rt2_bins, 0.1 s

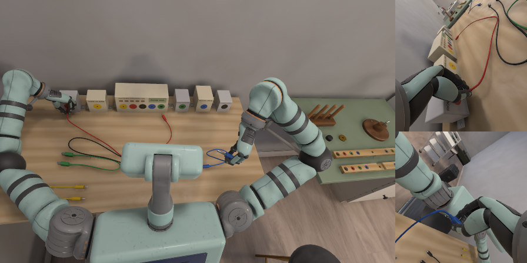R 270 -206 1108, 9 24 -97, -94 33 0, 9, tips 13 28 104, 18 50 105, 4 50 105. L 644 343 848, 0 0 -100, -24 97 0, 3, tips 18 -31 105, 20 -43 105, 4 -51 105. Base. Camera 4 39 1653, 53 -24 -81, -15 -97 19

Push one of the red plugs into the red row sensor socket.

0 128 128 128 128 128 128 255 128 128 128 128 128 128 128 128 128 130 129 128 128 128 128 255 128 132 130 128 126 130 128 126 129 128 128 128
